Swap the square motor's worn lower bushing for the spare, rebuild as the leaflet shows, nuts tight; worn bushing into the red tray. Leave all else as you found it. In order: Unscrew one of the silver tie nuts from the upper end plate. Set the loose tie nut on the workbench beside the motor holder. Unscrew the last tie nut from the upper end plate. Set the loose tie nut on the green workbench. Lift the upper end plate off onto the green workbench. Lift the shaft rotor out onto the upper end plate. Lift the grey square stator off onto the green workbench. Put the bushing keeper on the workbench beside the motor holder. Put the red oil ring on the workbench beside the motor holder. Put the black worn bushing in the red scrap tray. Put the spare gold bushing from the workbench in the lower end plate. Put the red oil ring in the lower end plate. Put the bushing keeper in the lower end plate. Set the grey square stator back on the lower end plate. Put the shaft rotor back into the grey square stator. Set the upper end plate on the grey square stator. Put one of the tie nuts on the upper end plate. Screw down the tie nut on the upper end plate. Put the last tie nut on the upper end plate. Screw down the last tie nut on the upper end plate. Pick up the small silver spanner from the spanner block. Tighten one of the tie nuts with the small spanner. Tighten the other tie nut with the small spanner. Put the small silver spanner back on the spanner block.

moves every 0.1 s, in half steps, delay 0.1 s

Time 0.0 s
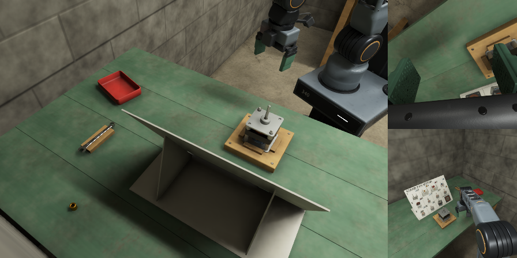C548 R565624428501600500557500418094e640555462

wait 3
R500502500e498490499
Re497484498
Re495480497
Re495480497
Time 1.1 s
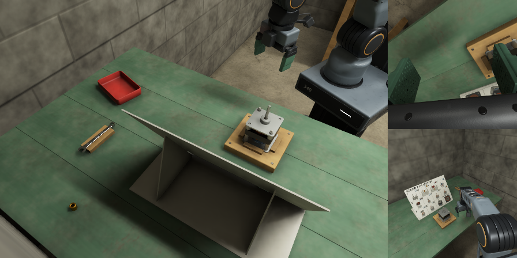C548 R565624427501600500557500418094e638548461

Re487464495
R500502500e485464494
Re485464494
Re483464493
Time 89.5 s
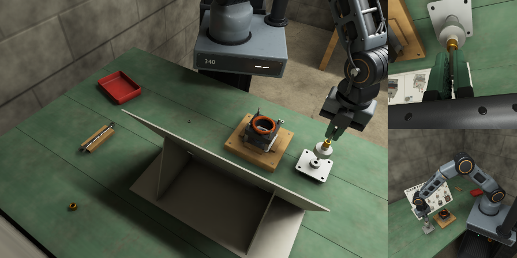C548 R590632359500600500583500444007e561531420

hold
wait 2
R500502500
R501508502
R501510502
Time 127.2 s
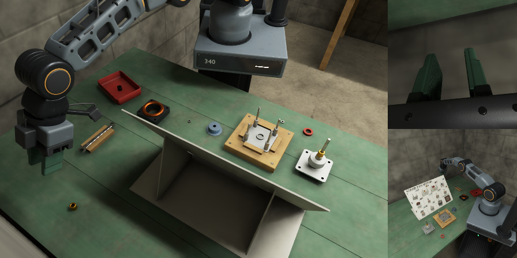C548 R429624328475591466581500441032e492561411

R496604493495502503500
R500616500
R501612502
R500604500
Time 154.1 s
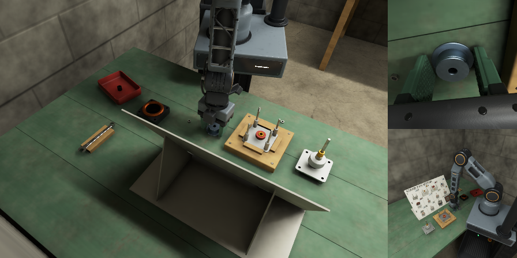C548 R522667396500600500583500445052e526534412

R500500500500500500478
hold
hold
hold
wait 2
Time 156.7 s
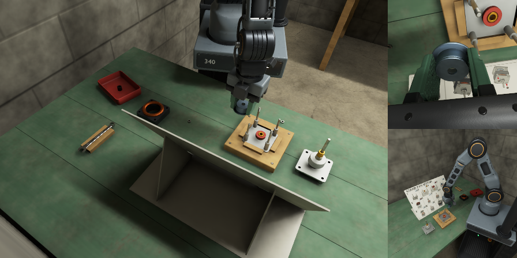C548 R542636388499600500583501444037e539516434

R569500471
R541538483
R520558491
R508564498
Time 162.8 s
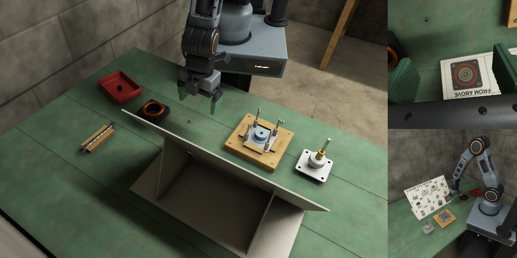C548 R507639396501600500583499445094e524516436

R399502570
R408504576
R419508577
R442524561
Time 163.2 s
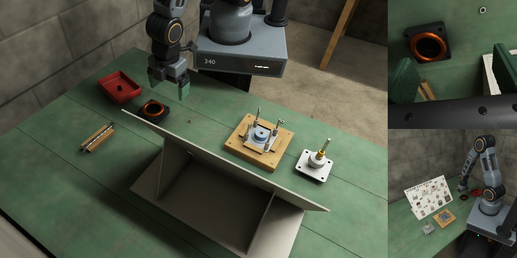C548 R486640412501600500583499445094e514516442

R463540541
R480546520
R493540506
R500522500
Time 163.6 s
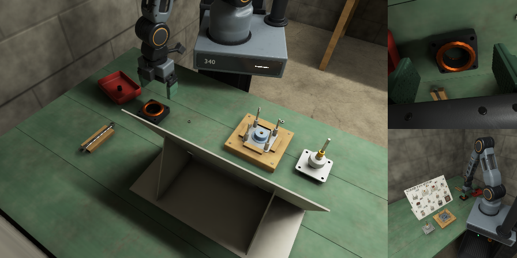C548 R479648419501600500583499445094e505519442

hold
R500500500
hold
R497502497
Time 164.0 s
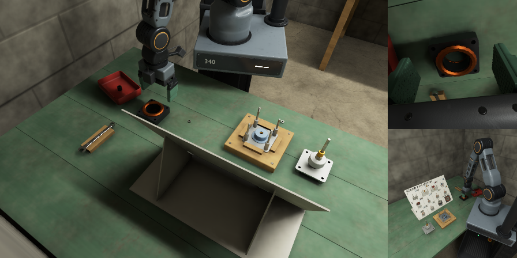C548 R479650419500600500583500445094e503521440

R487512483
R479526466
R478538462
R480542470
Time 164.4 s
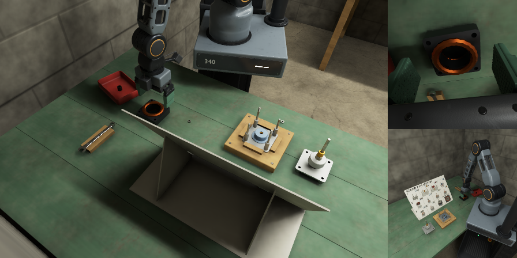C548 R476654414501600500583500445094e500524437

R488546485
R497546495
R500538500
R501526502
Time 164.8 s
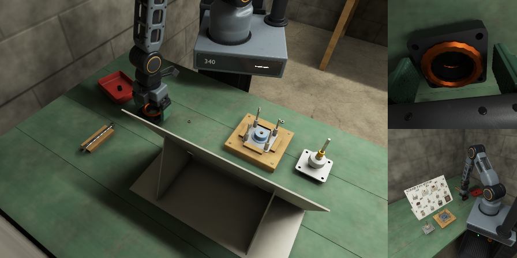C548 R474664411501600500583500445094e494533430

R500514500
hold
hold
R500498500501500502476
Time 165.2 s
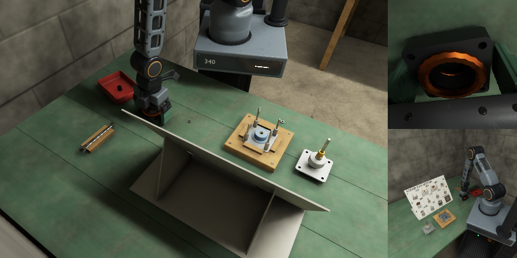C548 R474666411500600500583500445094e493536429

hold
R500500500500500500500
hold
hold
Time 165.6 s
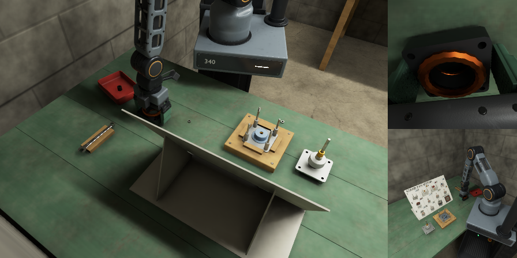C548 R474666411500600500583500444087e493535429

hold
hold
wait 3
R500470500
R506442498
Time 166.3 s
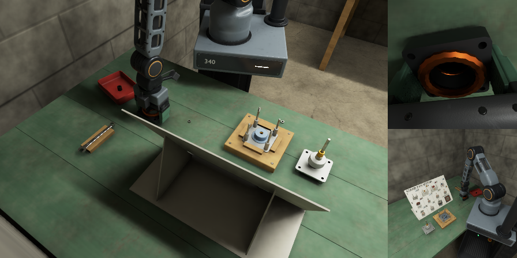C548 R474666411500600500583500444080e493535429

R532430489
R562434477
R586446467
R602458463
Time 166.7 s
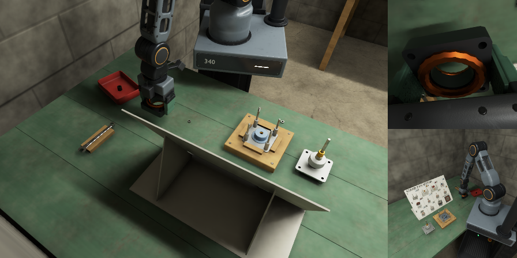C548 R480653409500600500583500444080e503525433

R608466461
R608466461
R608464463
R608464461
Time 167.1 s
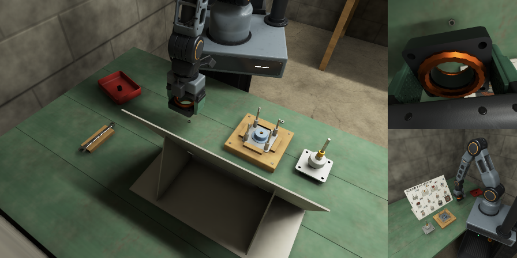C548 R503646401499600501583501444080e519519433

R608466461
R610466461
R610464461
R608464461
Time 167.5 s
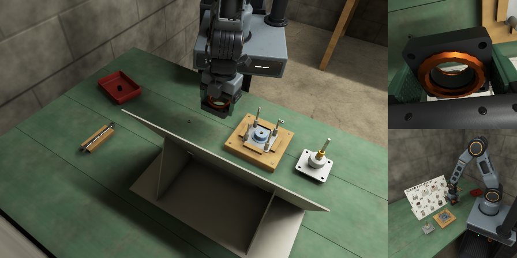C548 R527639393499600501583501444080e533516434

R608464461
R604470462
R575498472
R542528485
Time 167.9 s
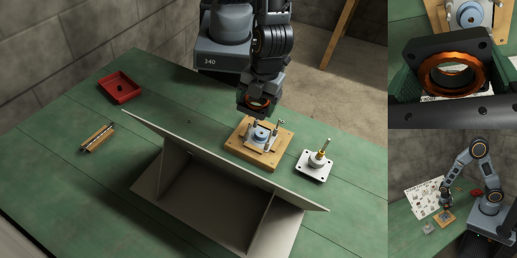C548 R550632385499600501583501444080e543515435

R516536492
R505528497498502499500
R500514500
hold
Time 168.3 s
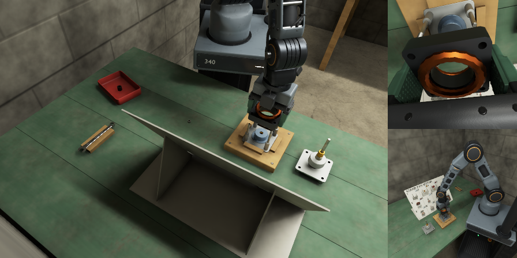C548 R556639382500600500583500444080e546519429

hold
hold
R500498500
R500502500
R500506500
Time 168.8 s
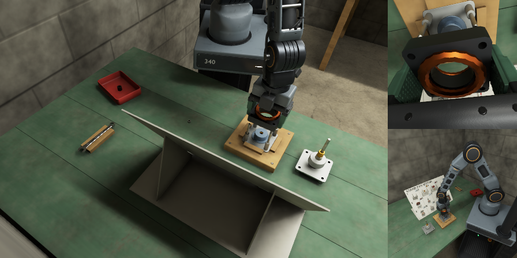C548 R556640382500600500583500444080e546520428

R500506500
R500506500
R500506500
R498506501
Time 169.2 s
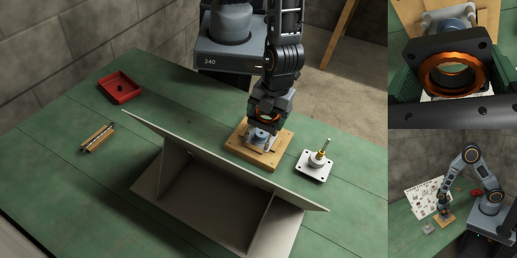C548 R556642382500600500583500444080e547521427

R498506501
R501506502
R501506502
R500506500
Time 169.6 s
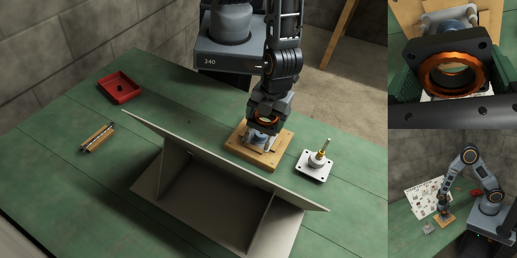C548 R555645382500600500583500444080e547522425

R500506500
R500506500
R500506500
R500504500
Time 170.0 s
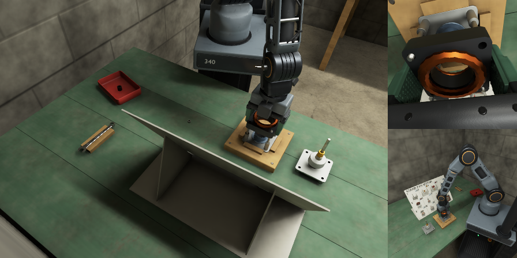C548 R556647382500600500583500444080e547524423

R500504500
R501506502
R498506501
R498506501
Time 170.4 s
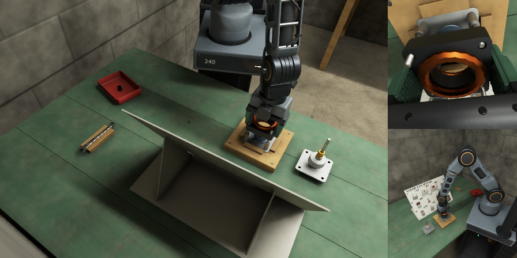C548 R556649382500600500583500444080e548525422

R500506500
R500506500
R500506500
R500506500
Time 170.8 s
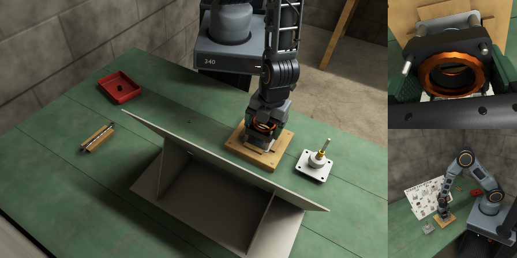C548 R555652382500600500583500444080e548526420

R500506500
R500502500
hold
hold
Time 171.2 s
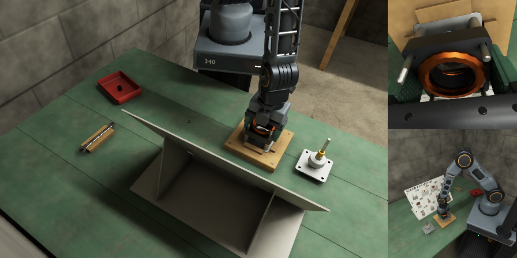C548 R555654382500600500583501444080e548528419

R501502502499498498514
hold
hold
hold
hold
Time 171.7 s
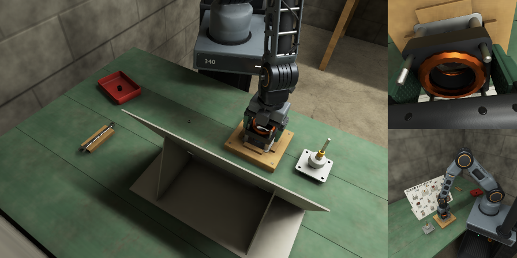C548 R556654382500600500583500445090e548528419

hold
R500486500
R500464500
R500446500
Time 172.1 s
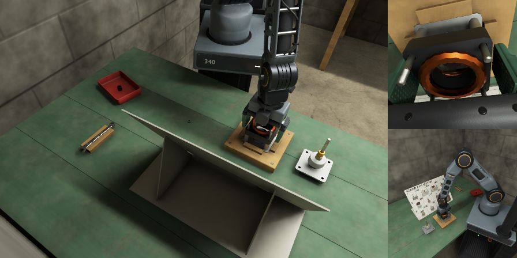C548 R556653382500600500583500444094e548527419

R500438500
R504436509
R515438525
R523448533
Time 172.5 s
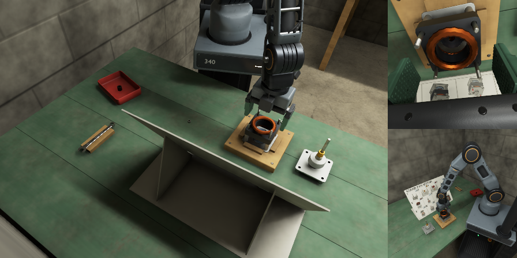C548 R556640383500600500583500444094e546519429

R523462531
R514478521
hold
R501500502
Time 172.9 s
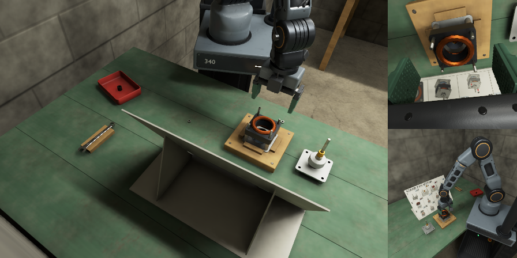C548 R560631389500600500583500445094e546514439

hold
hold
R522500488500500500460
R547502475500500500460
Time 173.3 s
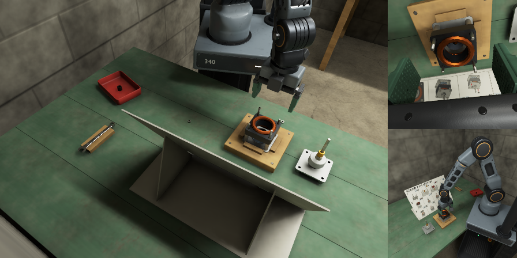C548 R560631390500600500583500445094e546514439

R569504463500500500460
R579506456
R586506450500500500500
R588506450500500500460
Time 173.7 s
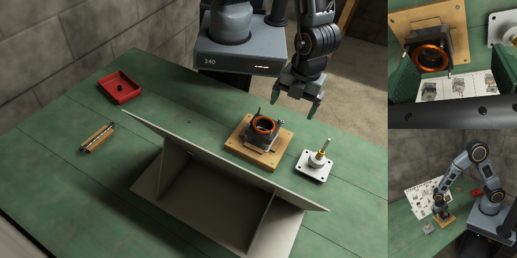C548 R574632382500600500583500444087e553518433

R583504453499500498460
R574504460499500498468
R556504469
R538502478
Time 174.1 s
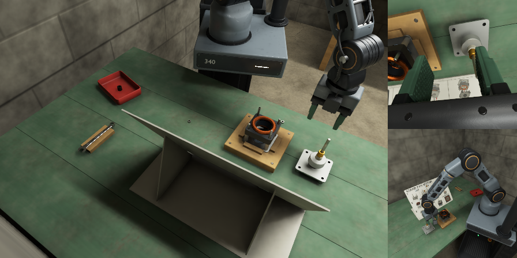C548 R592633372500600501583501444054e562526426

R518500489
hold
hold
hold
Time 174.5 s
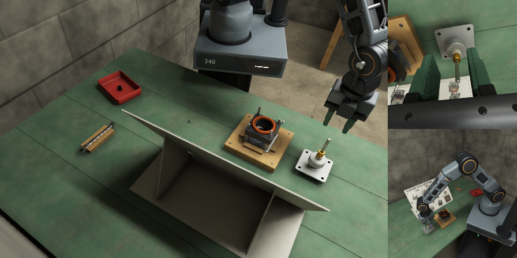C548 R597634369500600500583500444037e565528424

hold
hold
R487498481500500500485
R473498462
R467502455
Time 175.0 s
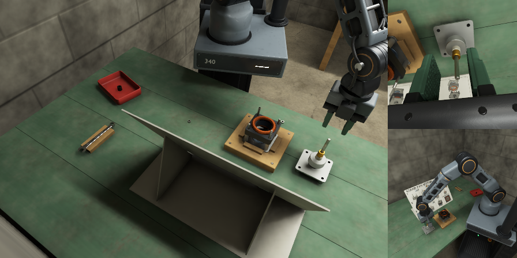C548 R595633366500600500583500444037e564529424

R470510458
R482524472
R493536487
R499534498
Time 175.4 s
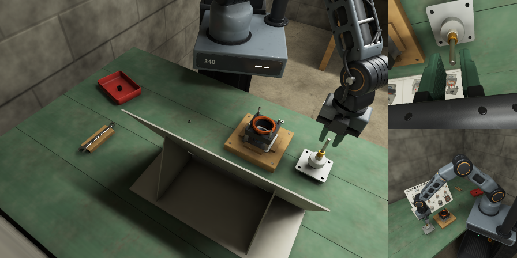C548 R590637359500600501583500444022e562533418

R500524500
R500512500
hold
hold
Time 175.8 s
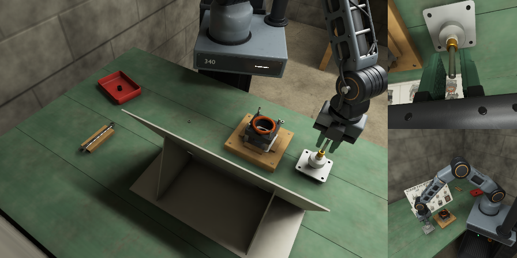C548 R590642359500600500583500444022e563535416

R500498500500500500478
hold
hold
hold
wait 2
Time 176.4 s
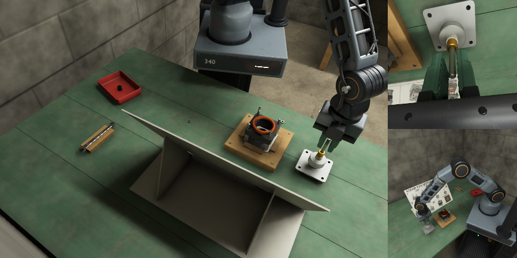C548 R590641359500600500583500444011e563535416

hold
hold
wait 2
R500476500
R500448500
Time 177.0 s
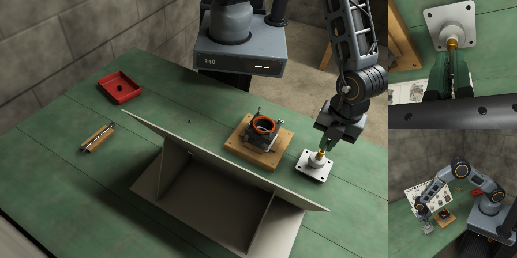C548 R590641359500600501583500444007e563535416

R498428501
R495422503
R474426517
R446432537
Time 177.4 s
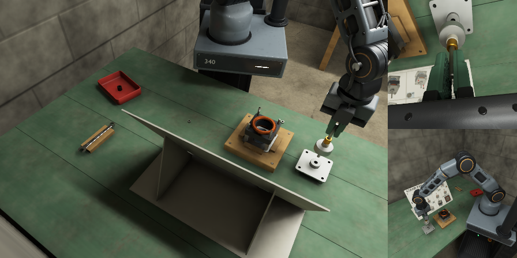C548 R589626359500600500583500444007e561529422

R424440551
R414450558
R411456561
R411458561
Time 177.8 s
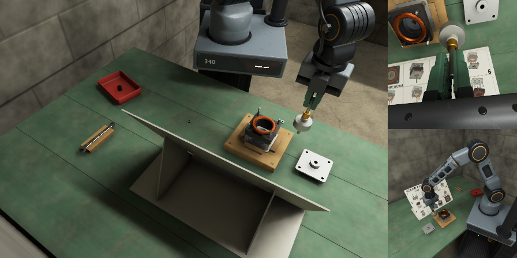C548 R572614371501600500583500444007e551517435

R420472556
R432496547501500502500
R460532527
R486562510
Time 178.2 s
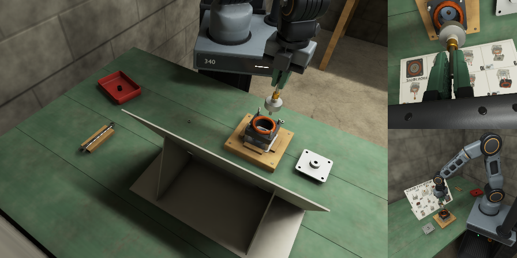C548 R556610382500600500583500444007e542510448

R498570501
R500564500
R500546500
R500532500
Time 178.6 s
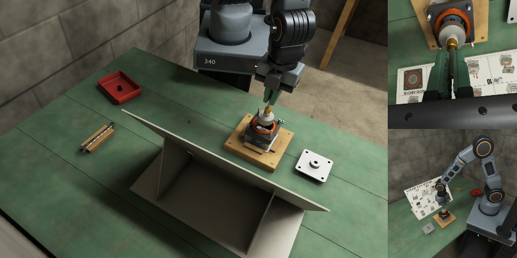C548 R555625382500600500583500444007e544513440

R501516502
hold
hold
hold
hold
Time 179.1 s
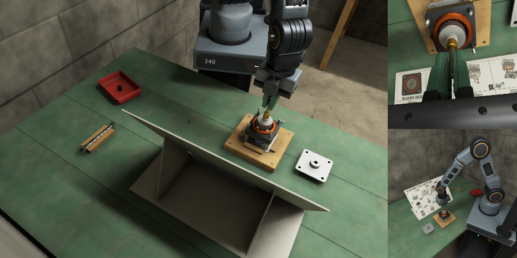C548 R556628383500600500583500444007e544515437

R500502500
R500506500
R500508500
R500508500
R500510500
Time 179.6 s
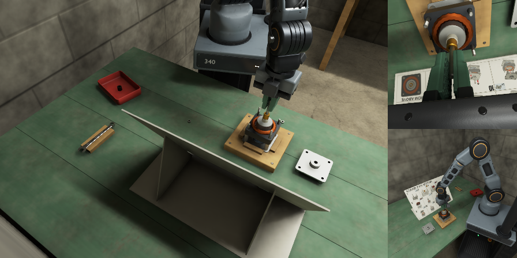C548 R556630383500600500583500444007e545515436

R500510500
R500508500
R500506500
R500508500
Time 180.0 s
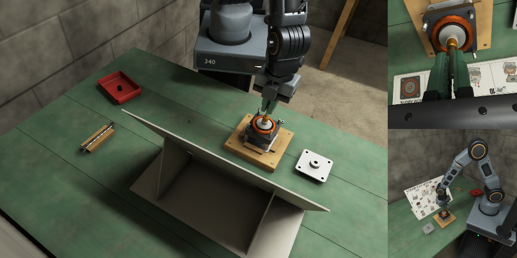C548 R556632382500600500583500444007e545516434

R500508500
R500508500
R501508502
hold
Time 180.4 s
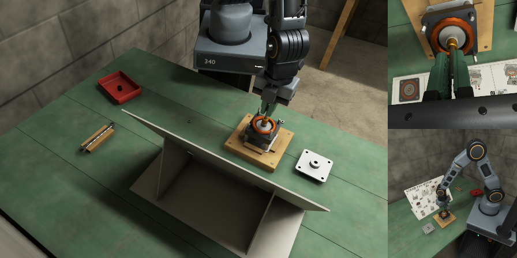C548 R556634382500600500583500444007e545517433

hold
R498502501500500500515
hold
hold
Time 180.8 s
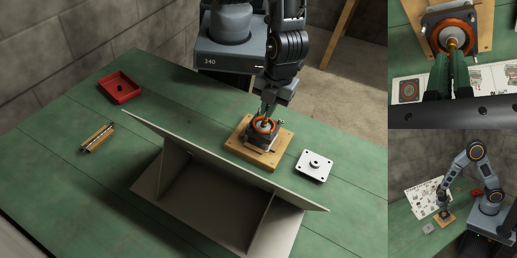C548 R556635383500600500583500444008e545517432

R500502500
hold
hold
R500496500500500500540
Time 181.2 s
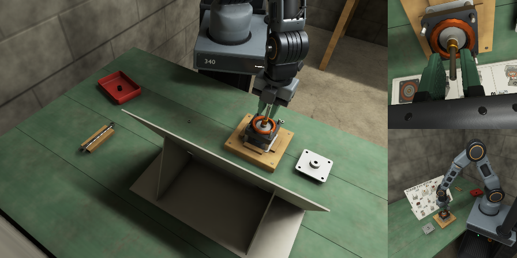C548 R556635383500600500583500444022e545517432

R500474500500500500540
R500450500500500500540
R506434498500500500540
R519436493500500500540
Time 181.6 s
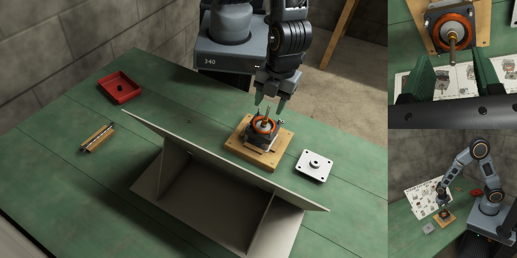C548 R556627383500600500583500444054e545515436

R550478479500500500535
R580524465
R595550459502500499500
R598554458
